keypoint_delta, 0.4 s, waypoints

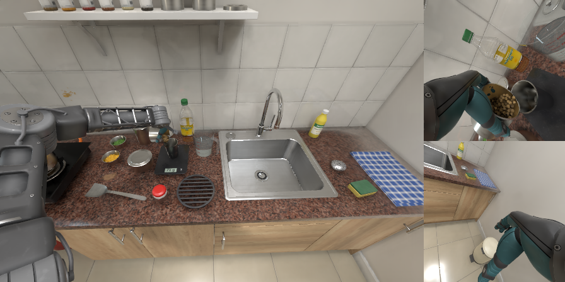R 513 501 -283, 0 100 0, 73 0 68, 96, tips 15 -12 123, 21 106 124, 4 106 125, -13 107 122. L -260 549 658, -44 90 8, -17 0 -99, 80, tips 17 3 125, 21 -91 126, 3 -92 125, -13 -91 121. Base. Head 47 42. Camera 1538, 0 67 74, 100 0 0

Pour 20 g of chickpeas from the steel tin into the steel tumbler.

R500499500500501501500501501 L524509496470481519465481490t499463500i500521499m500516498r500505500 B500500500
